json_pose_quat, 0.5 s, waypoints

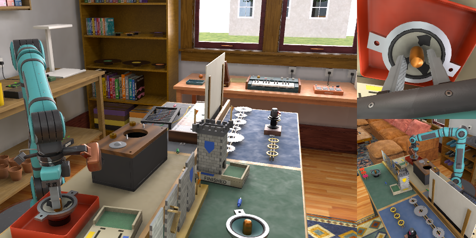R 313 -499 74, 0 1 -100, -28 96 1, 35. Base. Camera 697 -1325 604, -4 95 -32, 100 5 0
{"arm": {"position": [0.313, -0.499, 0.074], "rotation": [0.001, -0.140, 0.990, 0.003], "gripper": 0.035}, "base": [0.000, 0.000, 0.000]}

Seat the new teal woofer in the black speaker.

{"arm": {"position": [0.356, -0.505, 0.123], "rotation": [0.006, -0.090, 0.996, -0.010]}}
